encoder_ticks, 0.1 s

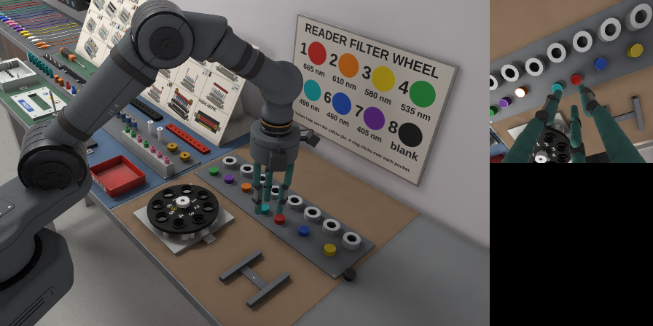R joints 3 44 38 88 -17 64 116, 499 -305 58, 0 1 -100, -1 -100 -1, 39. Torso joints 730. Base. Camera -197 -570 705, 73 35 -59, 44 -90 3
2082,2545,2479,3053,1856,2775,3369,39,730,0,0,2048

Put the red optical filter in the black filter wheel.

2108,2523,2518,3009,1856,2767,3338,39,730,0,0,2048
